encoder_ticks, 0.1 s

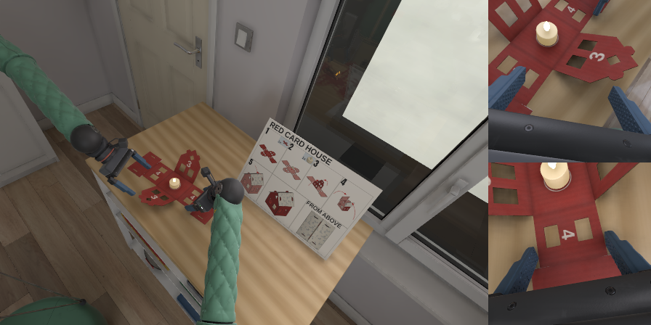R joints 53 33 -54 97 -88 84 -55, 766 -39 16, -18 59 -79, 95 30 0, 89. L joints 98 58 -115 135 -133 37 47, 626 116 62, 45 -54 -71, -77 -64 0, 110. Torso joints 601. Camera 486 -501 864, 47 45 -76, 78 -61 12
2655,2426,1436,3154,1047,3000,1423,89,3157,2714,742,3585,530,2471,2578,110,601

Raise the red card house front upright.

2654,2427,1435,3155,1044,2997,1421,83,3140,2700,749,3577,512,2474,2590,110,601
